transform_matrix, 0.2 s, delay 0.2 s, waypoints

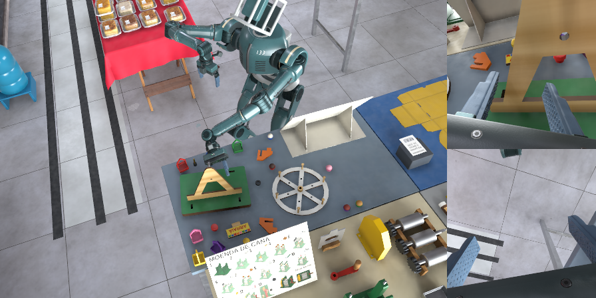R 329 -127 259, 0 0 -100, 0 100 0, 110. L 694 275 141, 49 79 -37, 69 -61 -39, 55. Base. Camera 1328 1038 1631, -40 -46 -79, -67 74 -9
right matrix: -1.000 0.000 0.000 0.329 0.000 1.000 0.001 -0.127 0.000 0.001 -1.000 0.259; gripper: 0.110
left matrix: 0.532 0.689 0.492 0.694 0.066 -0.613 0.787 0.275 0.844 -0.386 -0.372 0.141; gripper: 0.055
base: 0.000 0.000 0.000

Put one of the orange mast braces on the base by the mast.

right matrix: -1.000 0.000 0.000 0.328 0.000 1.000 0.001 -0.127 0.000 0.001 -1.000 0.259
left matrix: 0.605 0.620 0.499 0.675 0.031 -0.645 0.764 0.278 0.795 -0.447 -0.409 0.156; gripper: 0.095
